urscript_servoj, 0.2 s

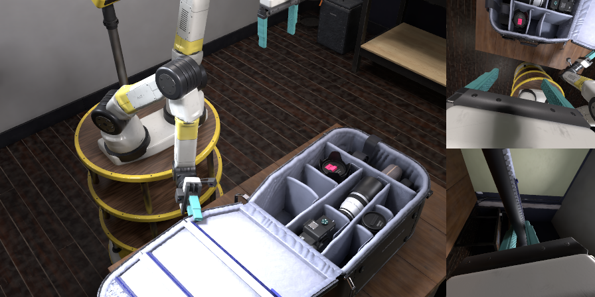R joints -27 50 -18 140 42 -101 82, 615 -201 282, 88 -44 16, -1 31 95, 22. L joints 4 0 -1 70 -10 109 -9, 432 275 618, 0 0 -100, 0 -100 0, 110. Camera 1351 -655 1333, -59 45 -67, 63 77 -4
servoj([-0.4679, 0.8652, -0.3121, 2.4478, 0.7384, -1.7585, 1.4268]) # right
rq_move(204) # right
servoj([0.0763, -0.0053, -0.0219, 1.2280, -0.1673, 1.8979, -0.1540]) # left
rq_move(0) # left

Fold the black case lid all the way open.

servoj([-0.4206, 0.8852, -0.2565, 2.4335, 0.7346, -1.7271, 1.5341]) # right
rq_move(255) # right
